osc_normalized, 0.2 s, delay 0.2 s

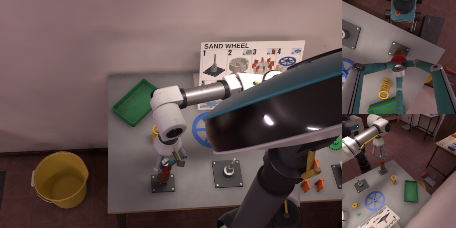R 372 -22 200, 0 0 -100, 43 90 0, 16, tips 0 -14 199, 13 7 199, -12 8 199. Base. Camera -70 229 1415, 44 -25 -87, -40 -91 6

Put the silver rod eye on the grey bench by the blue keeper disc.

[0.000, 0.000, 0.000, 0.000, 0.000, 0.000, 0.98, 0.000, 0.000, 0.000, 0.000, 0.000, 0.000, 0.000, 0.000, 0.000, 0.000, 0.000, 0.000]
